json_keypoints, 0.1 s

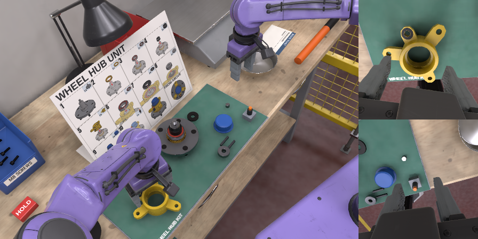R 552 -206 159, 0 0 -100, 13 -99 0, 49. L 419 206 90, 0 0 -100, 0 -100 0, 84. Base. Camera 40 319 888, 52 -30 -80, -57 -82 -7
{"right": {"points": [551.5, -205.9, 279.5, 547.2, -172.0, 159.4, 556.4, -240.3, 159.6]}, "left": {"points": [419.3, 205.9, 210.0, 419.1, 153.7, 90.0, 419.0, 258.1, 90.0]}, "base": [0.0, 0.0, 0.000]}

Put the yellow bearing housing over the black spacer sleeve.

{"right": {"points": [551.3, -205.8, 279.5, 546.9, -172.0, 159.4, 556.1, -240.3, 159.6]}, "left": {"points": [418.9, 205.4, 204.5, 418.7, 153.2, 84.5, 418.7, 257.7, 84.5]}, "base": [0.1, 0.0, -0.001]}
